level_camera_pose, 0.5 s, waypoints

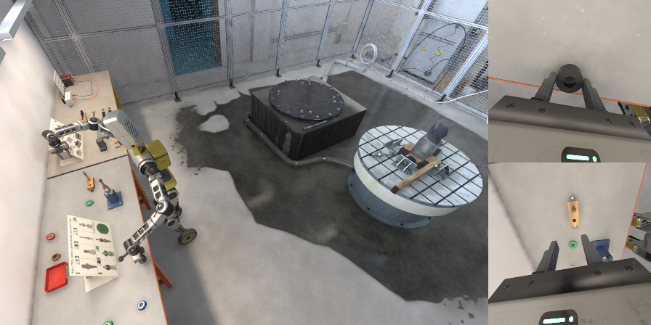R -1320 1221 1188, 0 100 0, 83 0 55, 44. L -660 1528 557, 0 100 0, -45 0 89, 50. Base. Camera 1570, 1 73 68, 100 -1 0
R170805547500600500583500555044 L335882389500600500455500589050 B500500500

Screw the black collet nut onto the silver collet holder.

L319842407500600500448500585040
